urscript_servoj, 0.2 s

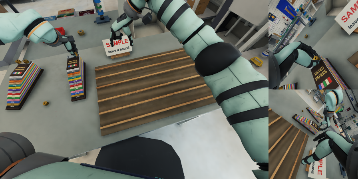R joints 98 11 -39 54 -124 103 107, 545 132 152, 0 0 -100, -16 99 0, 50, tips 13 -3 104, 12 82 105, 5 36 62. L joints 125 96 -120 116 -132 66 -122, 530 385 93, 0 0 -100, -93 -38 0, 11, tips 12 -27 104, 20 -50 105, 5 -51 105. Torso joints 175. Base. Head 9 49. Camera 179 14 423, 48 10 -87, 15 -99 -3
servoj([1.7071, 0.1920, -0.6813, 0.9426, -2.1724, 1.7931, 1.8714]) # right
rq_move(98) # right
set_thumb([0.013, -0.003, 0.104]) # right
set_index([0.012, 0.082, 0.105]) # right
set_middle([0.005, 0.036, 0.062]) # right
servoj([2.1753, 1.6746, -2.0938, 2.0292, -2.3069, 1.1553, -2.1229]) # left
rq_move(220) # left
set_thumb([0.012, -0.027, 0.104]) # left
set_index([0.020, -0.050, 0.105]) # left
set_middle([0.005, -0.051, 0.105]) # left
set_torso([0.175])
set_base([0.000, 0.000, 0.0000])
set_head([0.1509, 0.8494])

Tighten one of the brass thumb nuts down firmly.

set_thumb([0.012, -0.003, 0.104]) # right
set_index([0.012, 0.081, 0.105]) # right
set_middle([0.005, 0.037, 0.062]) # right
servoj([2.1744, 1.6749, -2.0933, 2.0284, -2.3054, 1.1542, -2.1221]) # left
rq_move(209) # left
set_thumb([0.012, -0.024, 0.104]) # left
set_index([0.020, -0.052, 0.106]) # left
set_middle([0.005, -0.053, 0.105]) # left
